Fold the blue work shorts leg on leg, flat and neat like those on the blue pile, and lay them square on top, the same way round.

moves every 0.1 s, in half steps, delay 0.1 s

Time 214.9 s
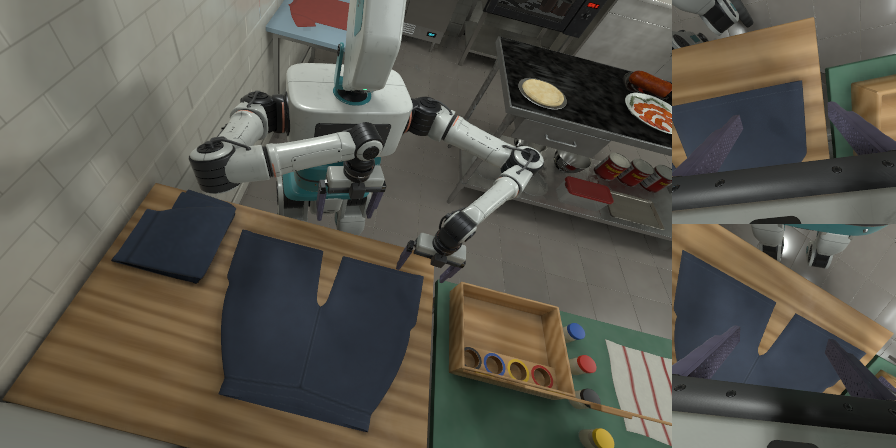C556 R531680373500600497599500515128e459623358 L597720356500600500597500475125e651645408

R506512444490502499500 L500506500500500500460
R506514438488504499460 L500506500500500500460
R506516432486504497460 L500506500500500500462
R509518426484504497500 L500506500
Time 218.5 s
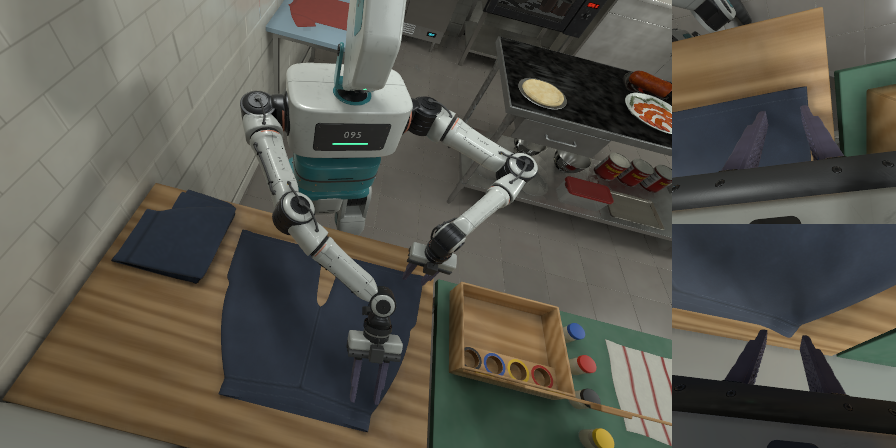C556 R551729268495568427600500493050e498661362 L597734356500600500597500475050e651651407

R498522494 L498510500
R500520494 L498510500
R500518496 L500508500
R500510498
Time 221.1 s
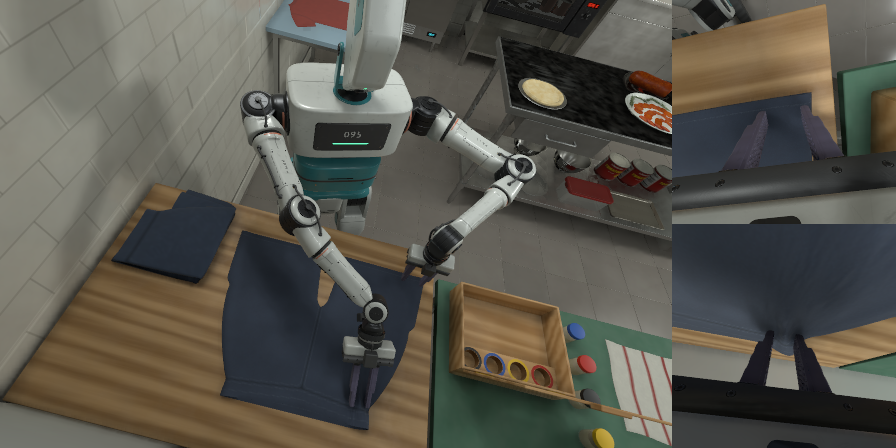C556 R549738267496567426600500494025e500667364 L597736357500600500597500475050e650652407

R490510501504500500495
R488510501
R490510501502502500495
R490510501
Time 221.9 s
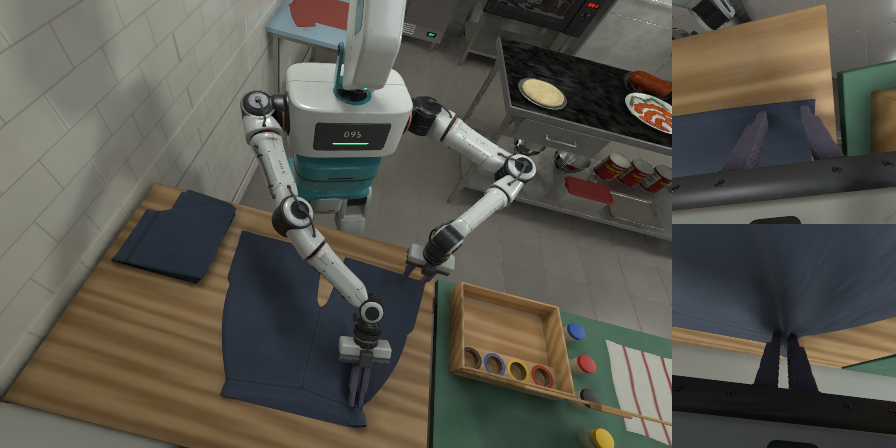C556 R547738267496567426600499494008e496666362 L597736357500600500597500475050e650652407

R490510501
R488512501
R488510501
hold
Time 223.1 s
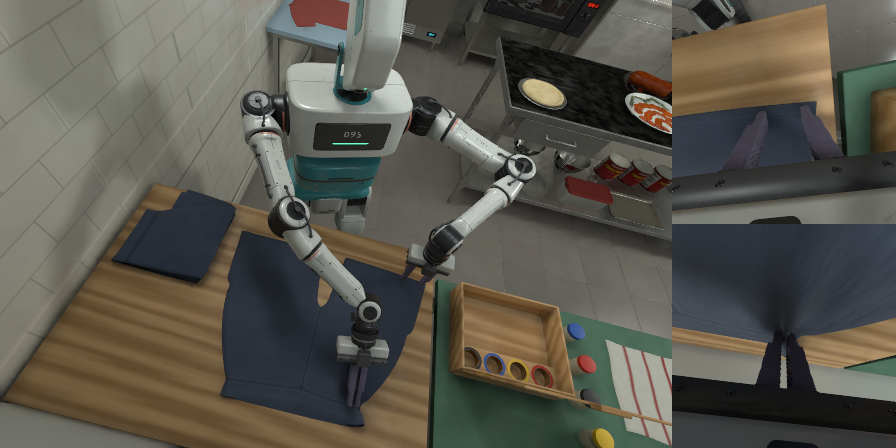C556 R546738267496567426600499494008e494665361 L597736356500600500597500474050e650652407

L502508474500510500500
L501508486
L500506496
L500506498
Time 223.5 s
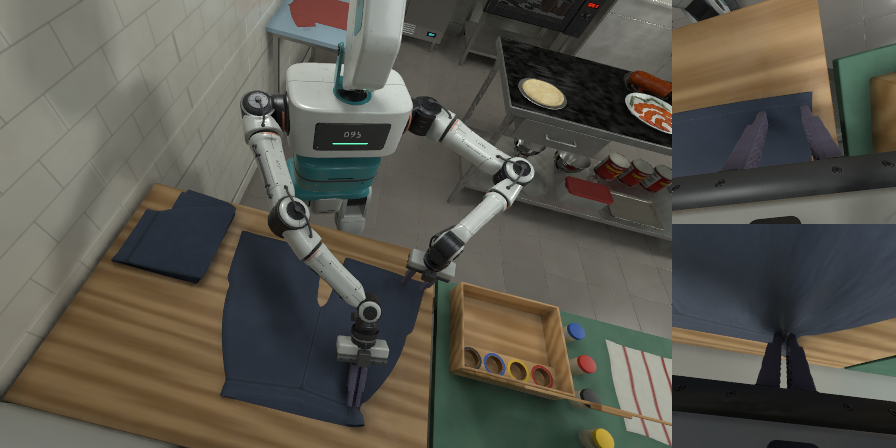C556 R546738267496567426600499494008e494665361 L598738353500600500595500470050e649653405

L500508500
L500508500
L500506500
L500506498
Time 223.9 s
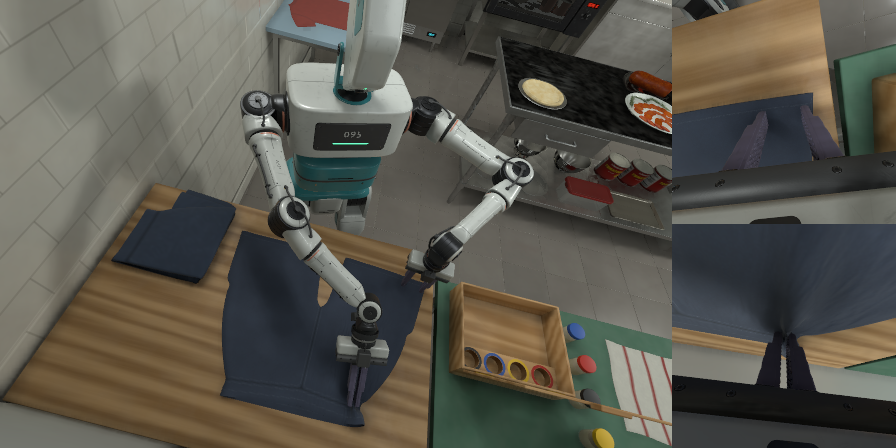C556 R546738267496567426600499494008e494665361 L598739353500600500595500470050e649654405

L500506498
L500506498
L498506500500500500495
L496504500
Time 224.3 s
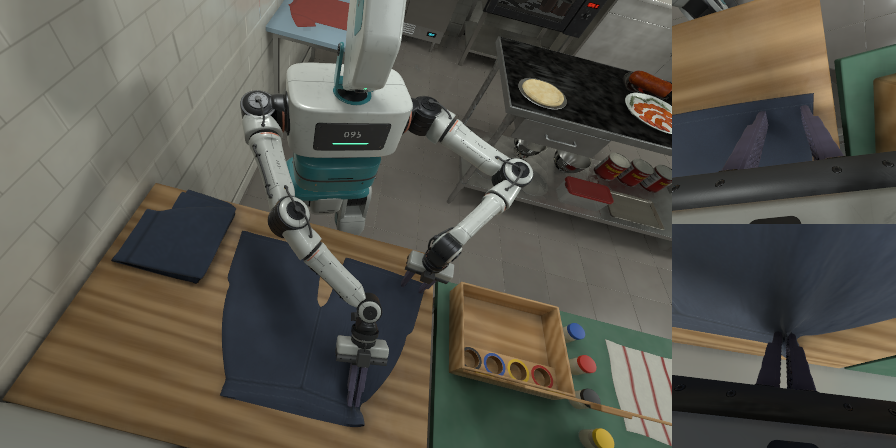C556 R545738267496567426600499494008e494665361 L598740353500600500595500470050e649654405

L494504502502500500490
L494506502
L494506502500500500495
L494506502
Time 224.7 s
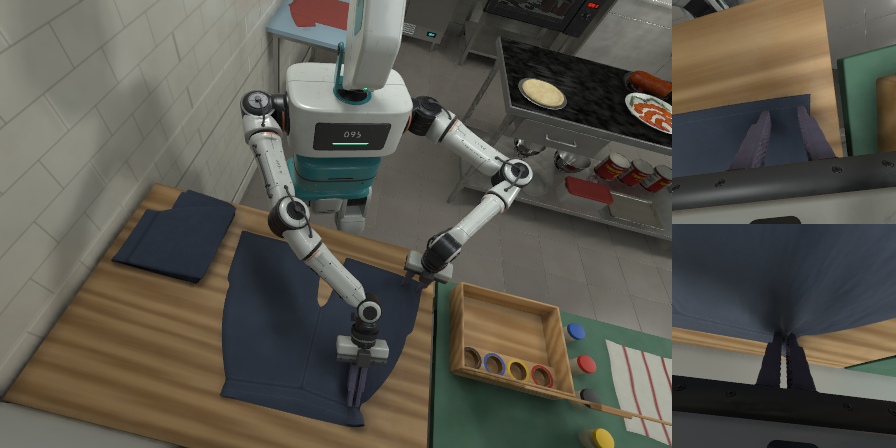C556 R545738267496567426600499494008e494665361 L596740353500600500595500470035e648654404

L494506504500500500495
L494506504
L494506504502500500495
L492506503
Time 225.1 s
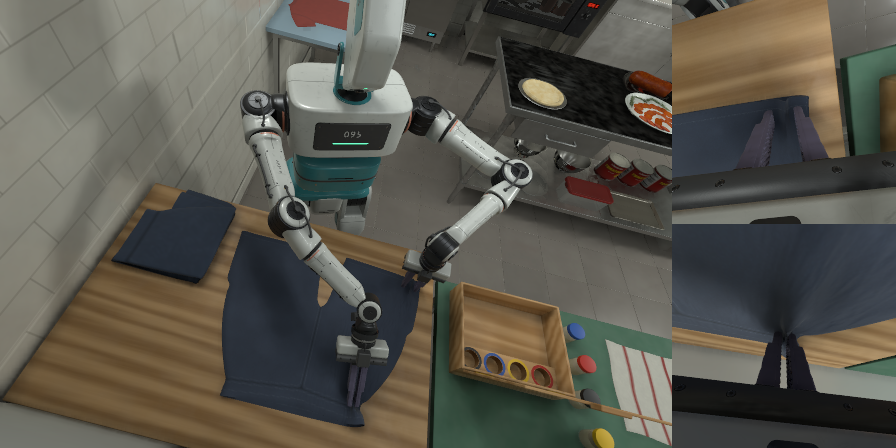C556 R545738267496567426600499494008e494665361 L595740353500600500595500470026e648654404

L494508502502500500494
L494506502
L494506504500500500495
L494506504
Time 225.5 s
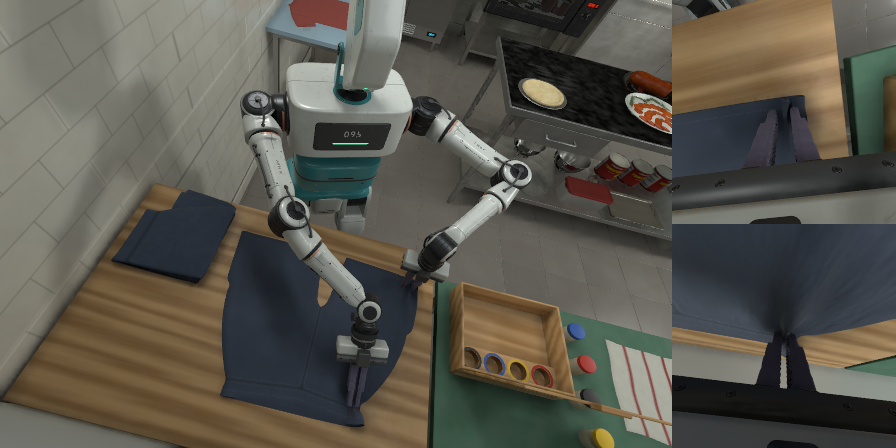C556 R545738267496567426600499494008e494665361 L594740353500600500595500470015e647654403

L494508504500500500495
L492508503
L494506504502502500497
L494506504
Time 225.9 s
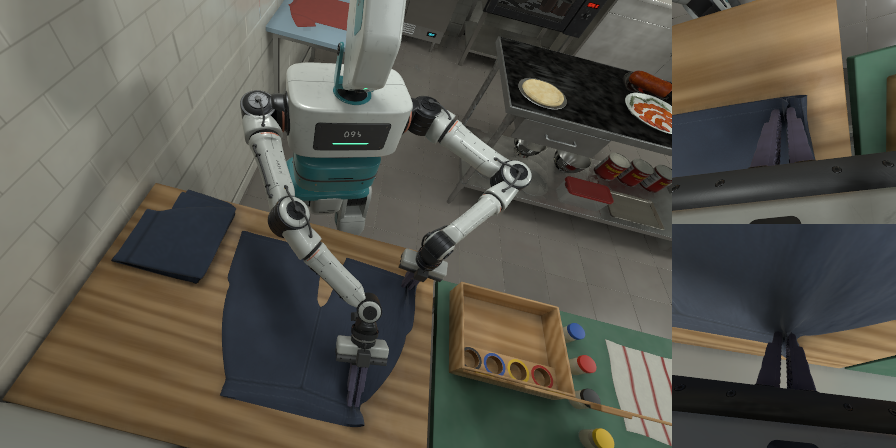C556 R545738267496567426600499494008e494665361 L593740354501600499595499470005e647654403

L492508503
L492506503
L494506504
hold
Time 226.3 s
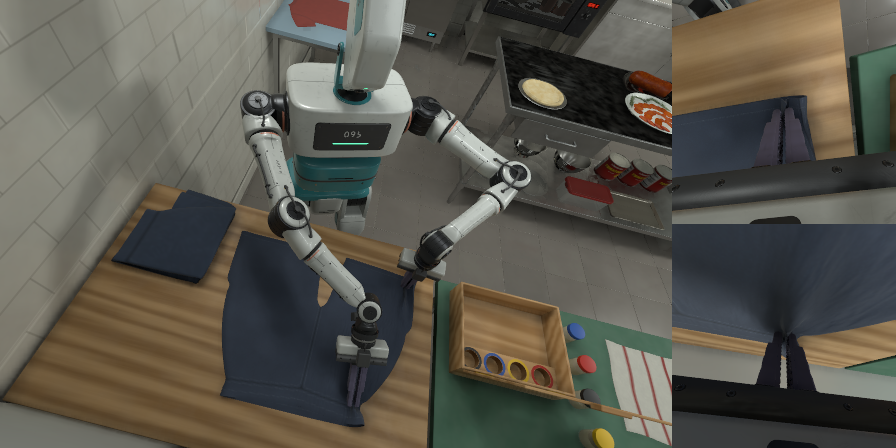C556 R545738267496567426600499494008e494665361 L592740354501600500595499469005e647655402

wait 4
L498508502
hold
hold
hold
R496504500504500500500 L498496502502498502500
R496498500 L498484502
R496490500504500502500 L498472500500498502495
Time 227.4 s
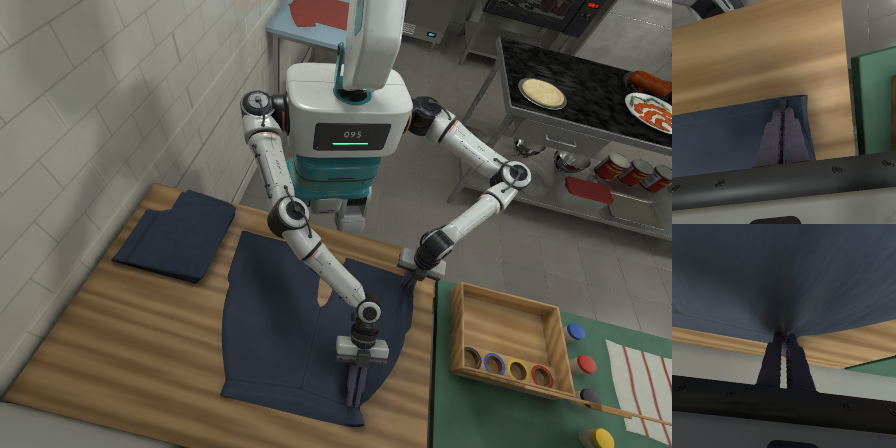C556 R545738267496568427600499494006e494665361 L592739354500600500595500470004e647654402

R496482500502500502495 L496466500
R496476500 L494460500
R494476502 L492456501
R492474501 L490452503498498502500
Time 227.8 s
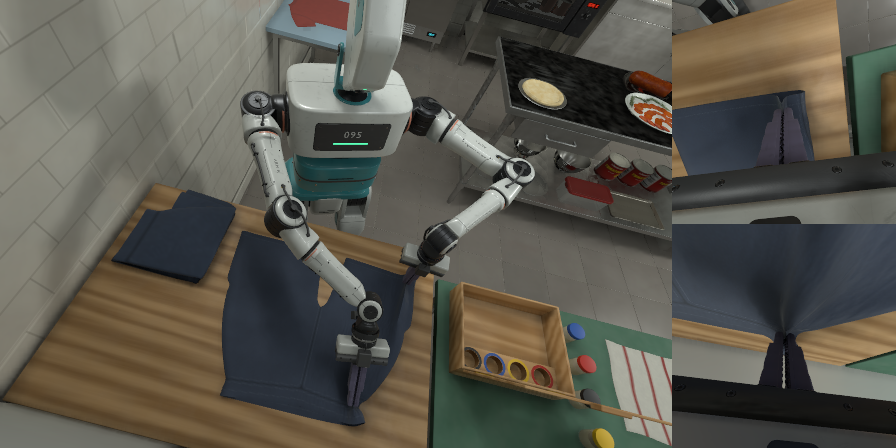C556 R544732267495569428600500494004e491661359 L590729355499600500596501471002e647651403

R492470501 L488448503
R490470501500498500500 L482444503
R488468501 L476442502500498500500
R482468501 L472442506498498502500
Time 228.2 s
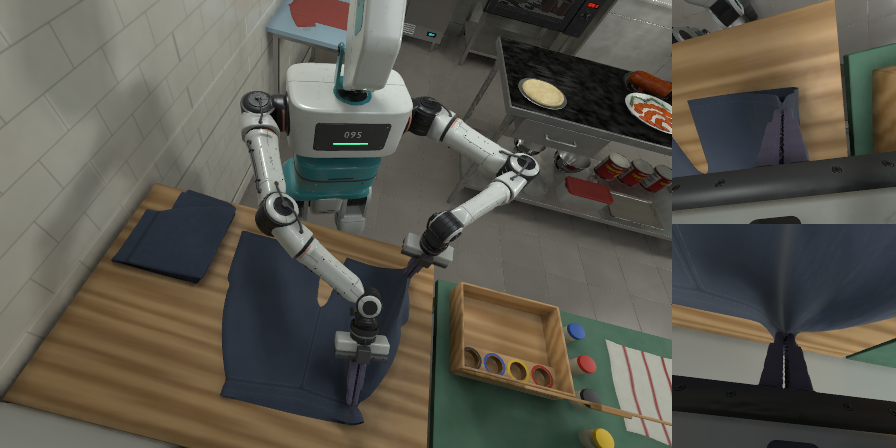C556 R542726268496569428600500495004e486656357 L586717355498600498596501472002e647646402

R480466503 L465440508498498502500
R480466505 L461440510e483466483
R476466504502498500500 L455440509500498502500
R472468506 L449442511498498502500
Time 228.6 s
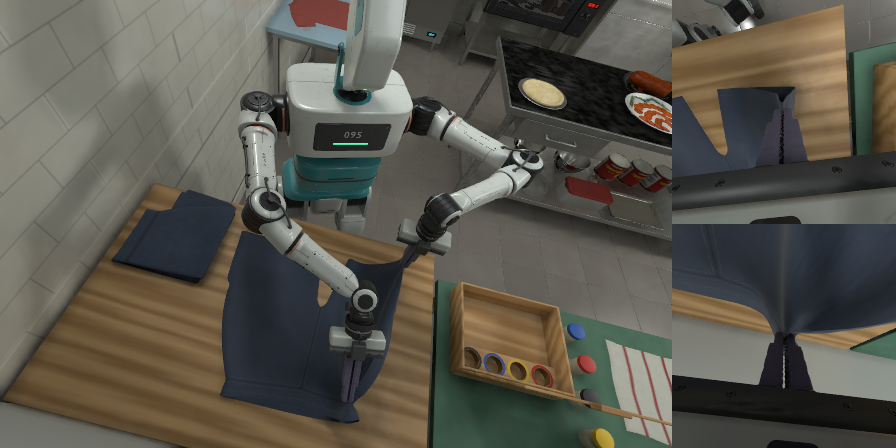C556 R537719268496569428600500495004e478650355 L578704357497600497596502473002e644639399

R470470506 L445446513498498502500
R466470506 L443448514498498502500
R463472508500498500500 L439452514498498502500
R463476508 L435458516498498502500
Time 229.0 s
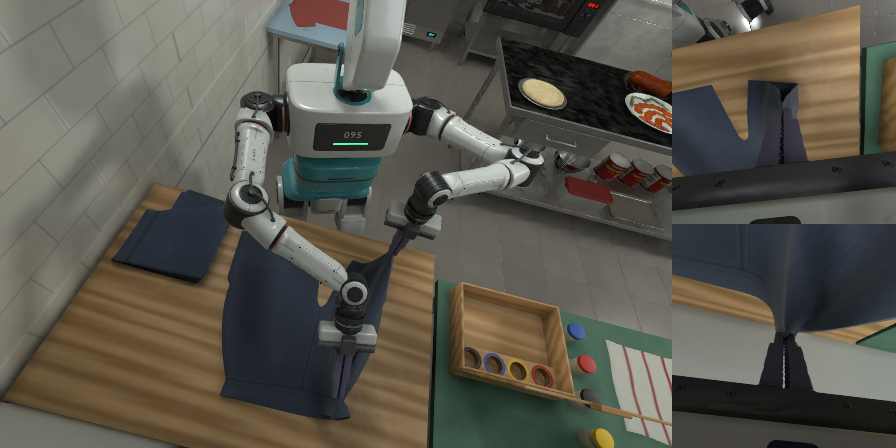C556 R530712270497569428600500496004e468645354 L565692360496600495597502475002e636633393

R463478508 L433462516
R461482508 L433468516498498502500e452468475
R461484508500498500500 L433472516498496502500
R461486508 L435476516
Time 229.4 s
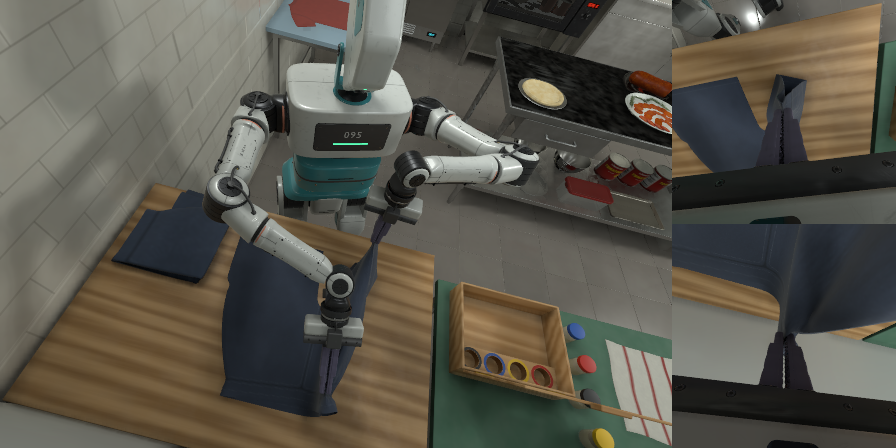C556 R521708272498569428600500497004e459641355 L550685364496600493597503477002e625626387

R463490508 L437480514498498502500
R466492506 L439486514
R468494506 L443490514
R470496506502498500500 L447494513500498502500
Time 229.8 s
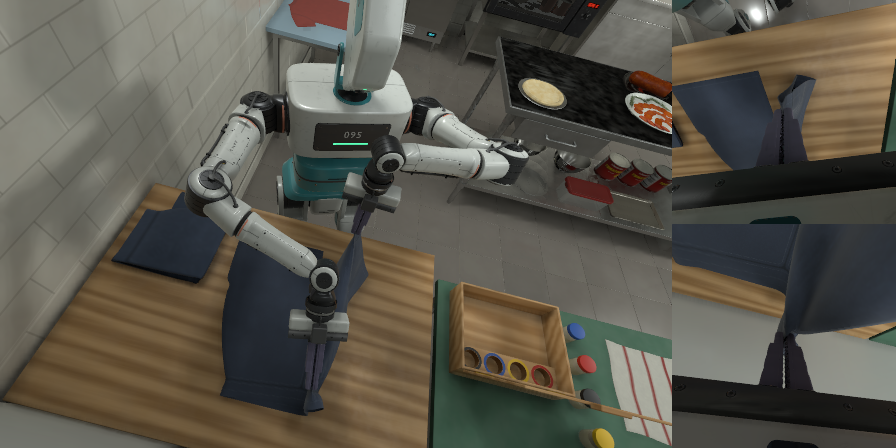C556 R513706274498569428600500498004e450640356 L536681367495600492597503478002e613622383

R472498506 L451496511498498504500
R476498506 L457498511
R480500505 L463500510
R482500503 L467500508
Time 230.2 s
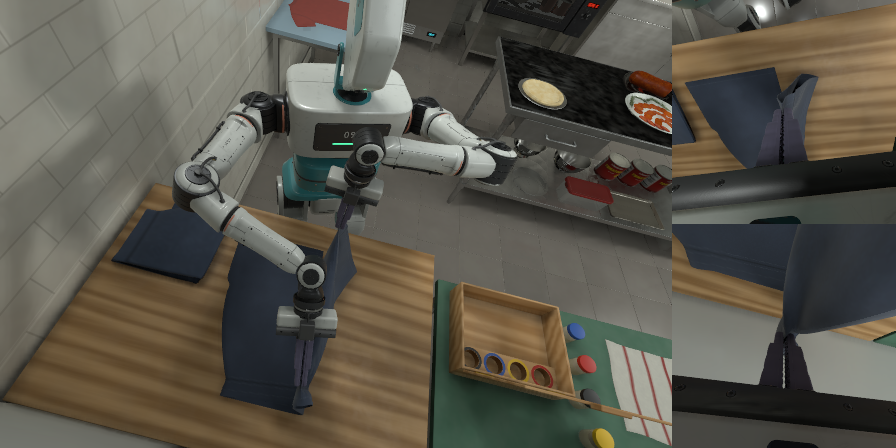C556 R508705275499570428600500499004e445639358 L527681369494599491598504478002e605621380

R484500503 L474500506500498500500
R492500501 L486500505
L496500502
hold
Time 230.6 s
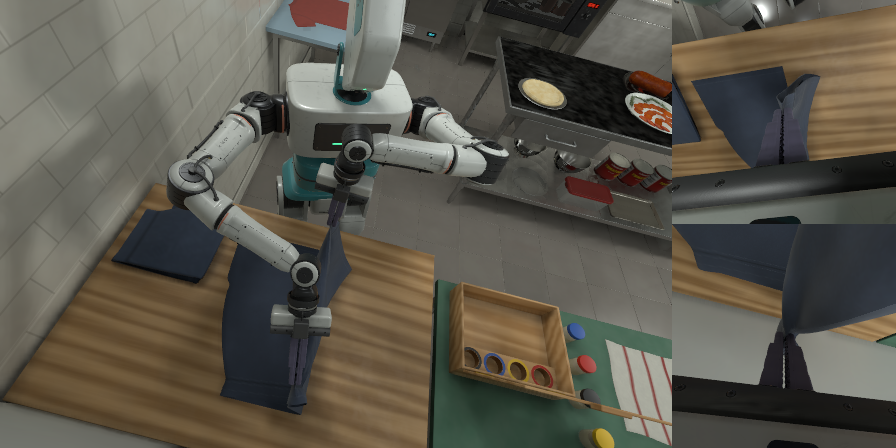C556 R506705275499570428600500499004e443639359 L523681370494599491598504479002e602620380

hold
hold
hold
hold
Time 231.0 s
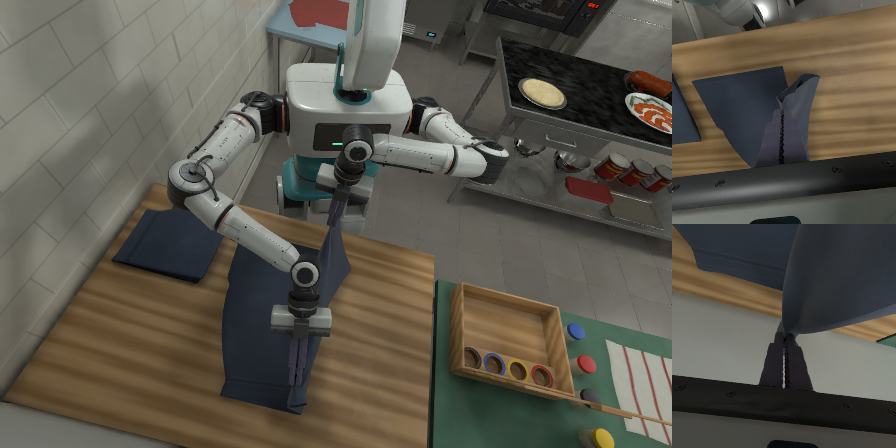C556 R506705275499570429600500499004e443639359 L523681370494599491598504479002e602620380

hold
hold
hold
hold
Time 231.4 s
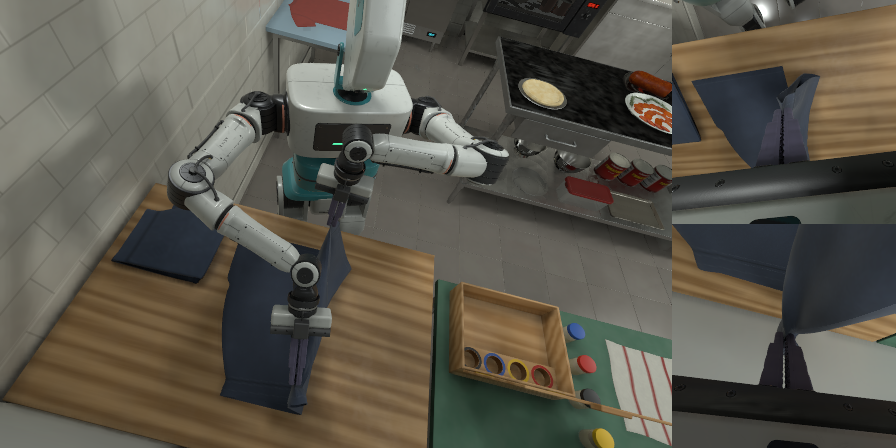C556 R506705275499570429600500499004e443639359 L523681370494599491598504479002e602621380

hold
hold
R504500500 L502500500
R504500498500498500500 B500500498
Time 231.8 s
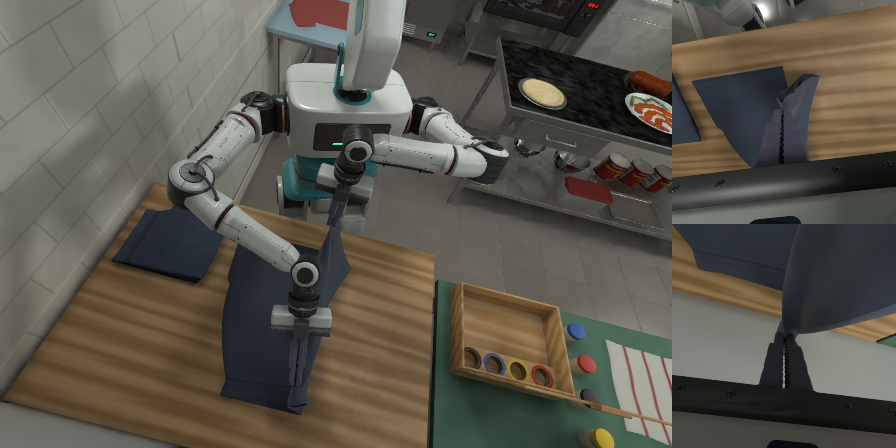C556 R506705275499570429600500499004e443639359 L523681370494599491598504479002e602621380

R504500498 L502500500498498500500 B500500495
R506500500 L502500500 B500500493
R512500501498498500500 L506498500500498500500 B500500492
R518500497498496500500 L508498500 B500500490
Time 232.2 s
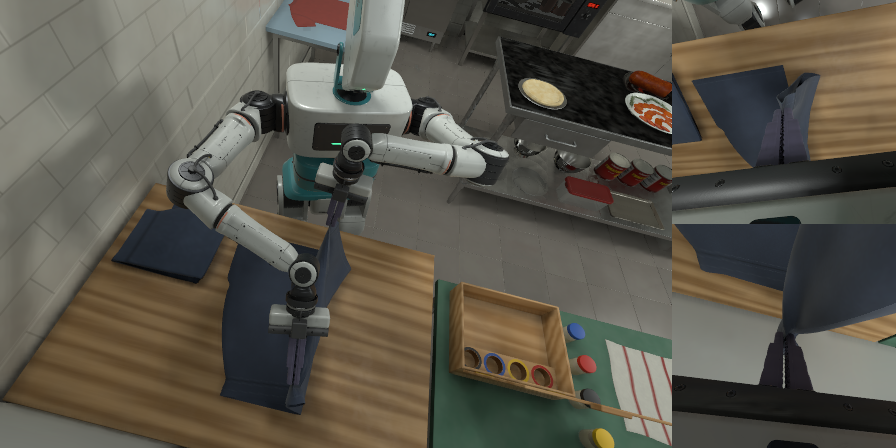C556 R504705275498570428600500498004e442639360 L522681370494599490598504478002e601620379

R522500497500496500500 L510500500500496500500 B500500489
R524498497500496500500 L512500500500496500500 B500500487
R528500497500496500500 L514500500500496500500 B500500485
R532500497500494498500 L514500500500494500500e514494504 B500500484
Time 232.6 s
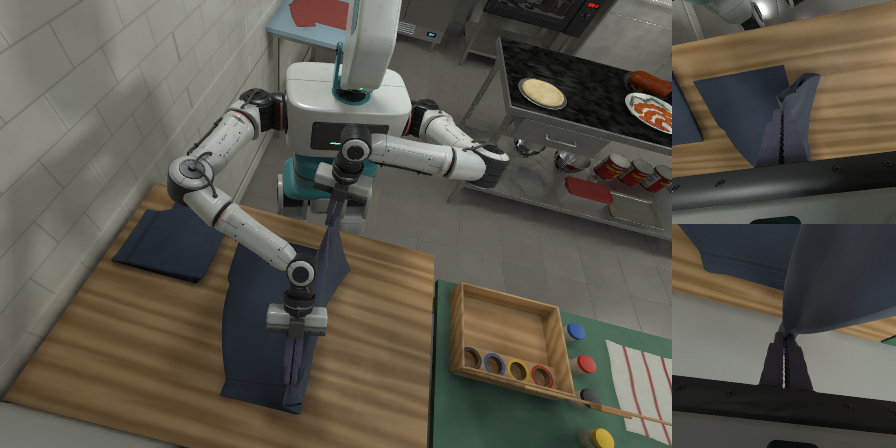C556 R502705276498570428600500497004e442639362 L521681370493599490597504477002e601620376

R536500496500494500500 L516500500500494500500e516492506 B500500483
R540500496500494500500 L518500500500494500500 B500500482
R542500495500492500500 L522500500500492500500 B500500480
R546498494500492500500 L522498499500492500500 B500500479
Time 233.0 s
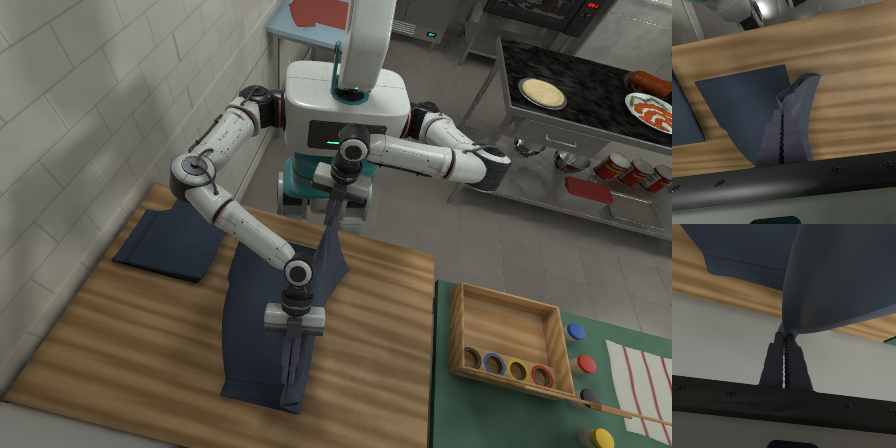C556 R501705276497570429600500496004e442640365 L521681370493599490597504477002e600620373

R548500493500492500500 L522498499500492500500 B500500479
R552500494498492500500 L524498498500492500500 B500500478
R554500493498492500500 L526500500500492500500 B500500477
R554500492500490500500 L526500499502492500500 B500500477
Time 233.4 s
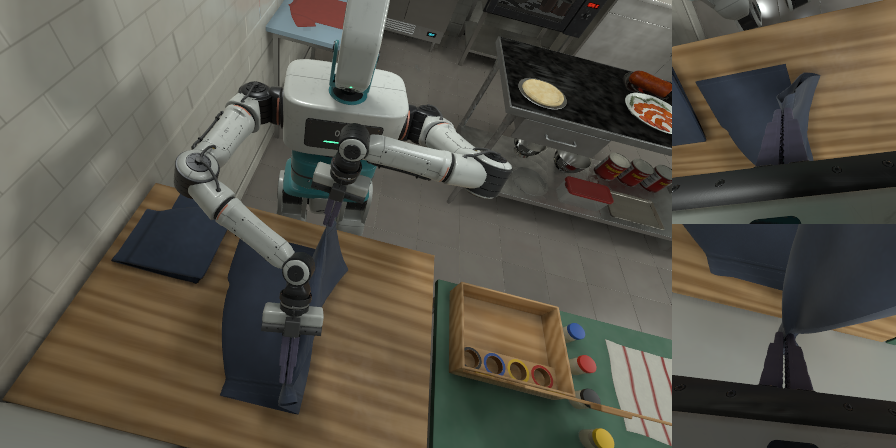C556 R500706276496570428600501495004e444641368 L520681370493599490597505476002e599620369

R556500493500490498500 L526500499502490498500 B500500477
R560498494500490498500 L526500500500490498500 B500500477
R558500493500490500500 L526500500500490500500 B500500476
R558500494500490500500 L528498499500490500500 B500500476
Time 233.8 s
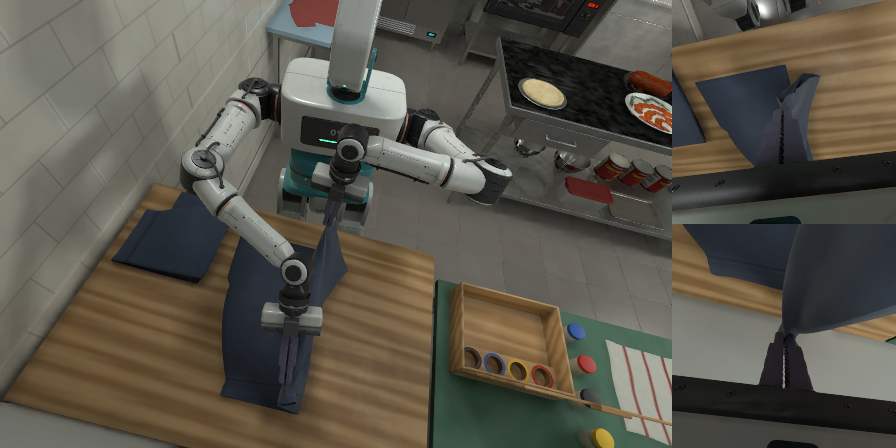C556 R500705276497570428600500496004e446642372 L520681370493599491597504476002e598620364

R558500493500490500500 L528498498500490500500 B500500477
R558498492498490500500 L526500498500492500500 B500500478
R558498492498492500500 L527500500500492500500 B500500479
R558500493500492500500 L527500499500490500500 B500500479
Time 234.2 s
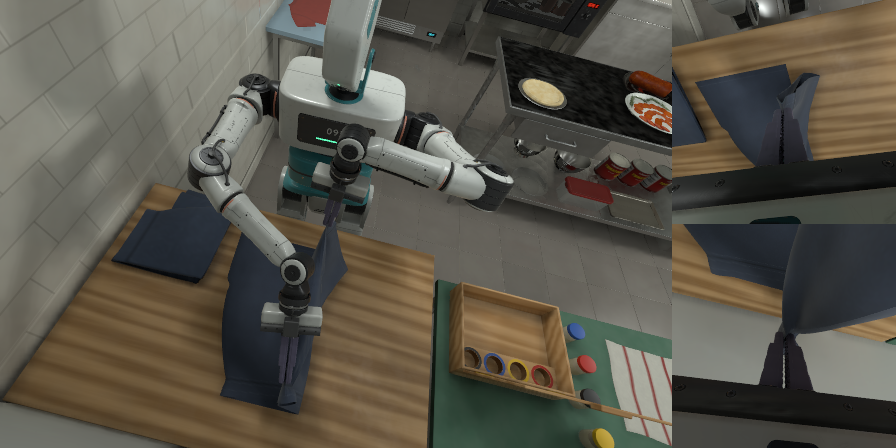C556 R500705276497569428600500496004e449643375 L520681370493599491597504476002e598620360

R556500493500490500500 L525500499500490500500 B500500480
R550500494500490500500 L525500499500492500500 B500500481
R549500495499492498500 L525498499500492500500 B500500482
R549500495499492498500 L523498501500492500500 B500500483
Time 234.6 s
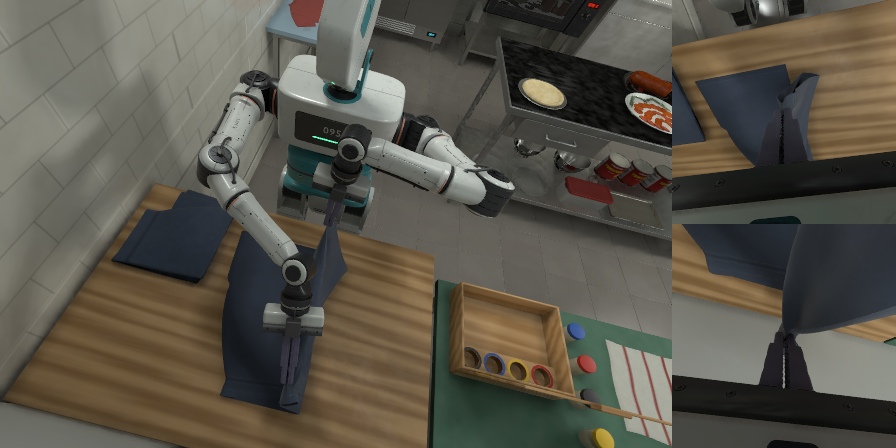C556 R501705276498570428600500497004e453644378 L521681370493599490597505477002e598621357

R544500493500492500500 L521500499499492498500e519494506 B500500485
R540498494498494501500 L519500500499494498500e517492507 B500500487
R539498496498494501500 L517500500502494499500 B500500488
R535500497500494500500 L517500500500494500500 B500500489
